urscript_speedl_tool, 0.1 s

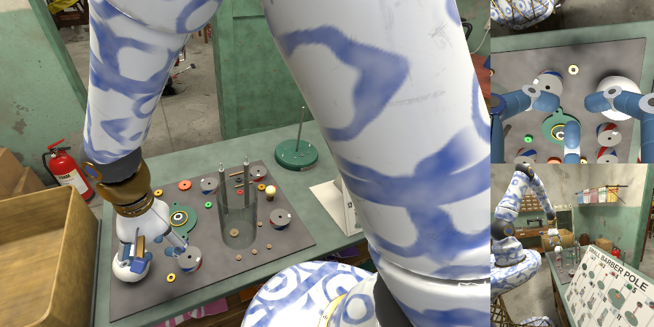R -180 460 255, 1 100 0, -97 1 26, 29, tips 0 -23 132, 19 11 132, -19 11 133. Base. Camera 589, -1 66 75, 100 1 0

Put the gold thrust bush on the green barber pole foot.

speedl(in_tool([-0.005, 0.000, 0.209, 0.04, 0.01, 0.00]), a=5)
rq_move(204)
set_thumb([0.000, 0.000, 0.000])
set_index([0.000, 0.000, 0.000])
set_middle([0.000, 0.000, 0.000])
set_base([0.000, 0.000, 0.00])
